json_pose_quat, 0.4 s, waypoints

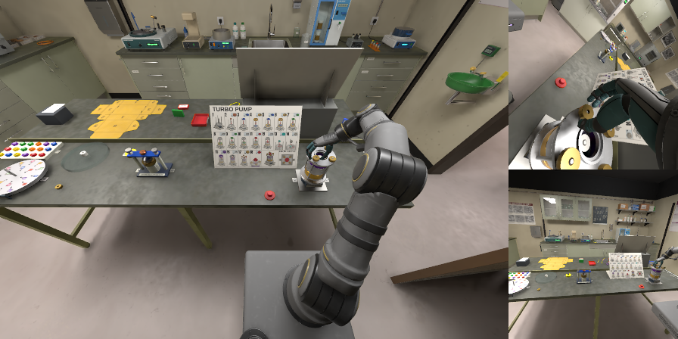R 489 -89 203, 1 5 -100, 15 99 5, 34, tips 13 16 105, 20 63 105, 6 63 105. Base. Head 0 50. Camera 17 158 687, 64 0 -77, 0 -100 0
{"arm": {"position": [0.489, -0.089, 0.203], "rotation": [0.003, 0.076, 0.997, 0.024], "gripper": 0.034, "thumb": [0.013, 0.016, 0.105], "index": [0.020, 0.063, 0.105], "middle": [0.006, 0.063, 0.105]}, "base": [0.000, 0.000, 0.000], "head": [0.001, 0.872]}

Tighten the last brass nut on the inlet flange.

{"arm": {"position": [0.489, -0.088, 0.200], "rotation": [-0.007, -0.206, 0.978, 0.024], "gripper": 0.035, "thumb": [0.012, 0.017, 0.105], "middle": [0.006, 0.062, 0.105]}}
